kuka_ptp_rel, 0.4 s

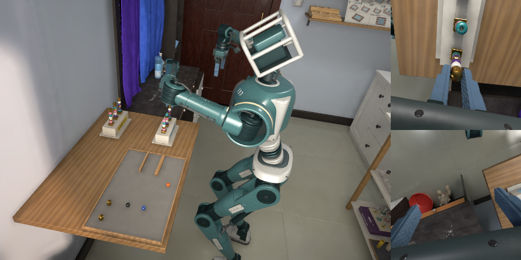R joints 123 72 -86 125 -60 112 -121, 302 -291 300, 0 0 -100, 0 100 0, 110. L joints 100 2 -98 72 102 -86 -16, 480 -53 153, 0 0 -100, 100 8 0, 18. Torso joints 329. Base. Camera -13 1121 883, 23 -79 -57, -94 -34 10

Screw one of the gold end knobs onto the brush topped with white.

R: PTP_REL {A1 0.08, A2 -0.06, A3 0.05, A4 -0.09, A5 0.10, A6 0.10, A7 0.02}
L: PTP_REL {A1 -1.30, A2 0.14, A3 1.99, A4 -0.23, A5 -1.70, A6 -1.52, A7 -44.61}
L: GRIP(11.7)
